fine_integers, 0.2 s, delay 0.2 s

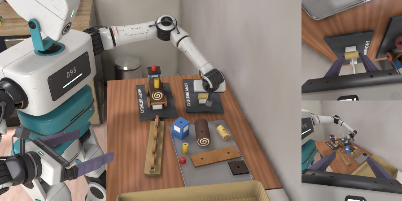R 400 -222 319, 21 91 -35, 98 -21 4, 128. L 465 487 57, -31 57 -76, -88 -48 0, 68. Base. Camera 846 -671 929, -40 69 -60, 87 49 -2
40031,-22162,31911,-16378,-13602,-11813,12800,46457,48655,5710,-22854,13533,8404,6818,0,0,0

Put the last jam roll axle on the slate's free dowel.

40014,-22169,31921,-16378,-13607,-11815,12800,48994,45858,7868,-24601,13401,6908,6818,0,-1,-2
